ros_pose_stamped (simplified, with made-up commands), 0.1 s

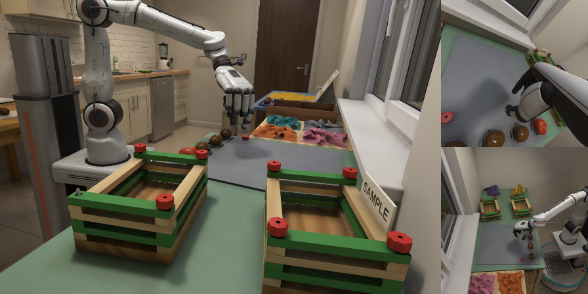R 570 29 121, 0 -2 -100, 73 -68 1, 22, tips 21 36 177, 22 97 178, 9 62 106, -14 57 94, -31 56 84. Base. Camera 689 -908 347, -18 93 -32, 98 20 4
pose: {position: {x: 0.5700, y: 0.0295, z: 0.1212}, orientation: {x: 0.917, y: 0.399, z: -0.004, w: 0.009}}
gripper: {position: 0.0220}
thumb: {thumb_x: 0.0210, thumb_y: 0.0362, thumb_z: 0.1766}
index: {index_x: 0.0219, index_y: 0.0971, index_z: 0.1783}
middle: {middle_x: 0.0087, middle_y: 0.0619, middle_z: 0.1055}
ring: {ring_x: -0.0139, ring_y: 0.0573, ring_z: 0.0937}
little: {little_x: -0.0307, little_y: 0.0556, little_z: 0.0843}
base: {forward: 0.0000, left: 0.0000, turn_left: 0.000}

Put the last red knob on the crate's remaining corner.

pose: {position: {x: 0.5735, y: 0.0831, z: 0.1050}, orientation: {x: 0.904, y: 0.427, z: -0.001, w: 0.002}}
gripper: {position: 0.0227}
thumb: {thumb_x: 0.0210, thumb_y: 0.0360, thumb_z: 0.1766}
index: {index_x: 0.0212, index_y: 0.0974, index_z: 0.1784}
middle: {middle_x: 0.0086, middle_y: 0.0620, middle_z: 0.1052}
ring: {ring_x: -0.0140, ring_y: 0.0571, ring_z: 0.0934}
little: {little_x: -0.0304, little_y: 0.0556, little_z: 0.0844}
base: {forward: 0.0000, left: -0.0001, turn_left: 0.000}
